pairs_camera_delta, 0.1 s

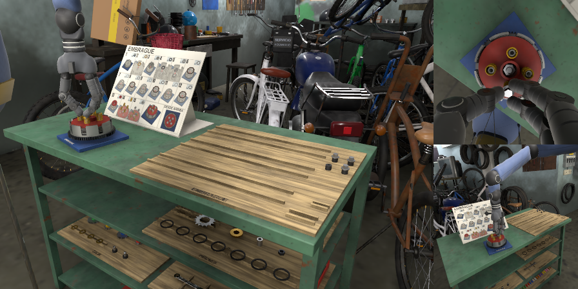R -414 -108 1057, 0 93 38, 100 -1 2, 4, tips 0 -13 176, 15 14 177, -15 13 177. Base. Camera 403, 0 -93 -37

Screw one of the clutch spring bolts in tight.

position x=+1 y=+1 z=+2 rotation rx=-0.1 ry=+24.4 rz=+9.8 grip=-4 thumb thumb_x=+0 thumb_y=+2 thumb_z=-1 index index_x=+0 index_y=-3 index_z=-1 middle middle_x=+0 middle_y=-1 middle_z=+0
